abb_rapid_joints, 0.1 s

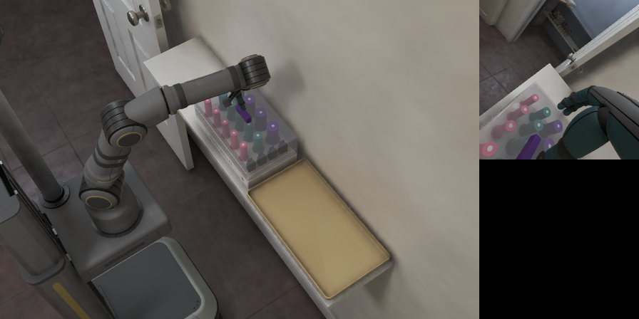R joints 36 17 25 74 30 93 -101, 461 -15 226, 7 0 -100, 3 100 0, 77, tips 12 -6 105, 18 84 105, 3 84 105. Torso joints 478. Base. Camera -10 -832 1347, 28 48 -83, 83 -56 -4
MoveAbsJ [36.0,17.2,24.8,74.0,30.0,93.4,-100.8], vmax, fine, tool0;
g_MoveTo 76.9;
Set_thumb [12.3,-5.5,104.7];
Set_index [17.9,84.2,105.2];
Set_middle [3.5,83.9,104.8];
Set_torso [477.6];
Set_base [0.0,0.0,0.0];

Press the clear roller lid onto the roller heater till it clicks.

MoveAbsJ [37.6,13.5,24.5,76.1,31.6,95.6,-101.2], vmax, fine, tool0;
g_MoveTo 77.2;
Set_thumb [12.5,-5.5,104.7];
Set_index [17.8,84.3,105.2];
Set_middle [3.5,83.5,104.8];
Set_base [0.1,-0.1,0.0];
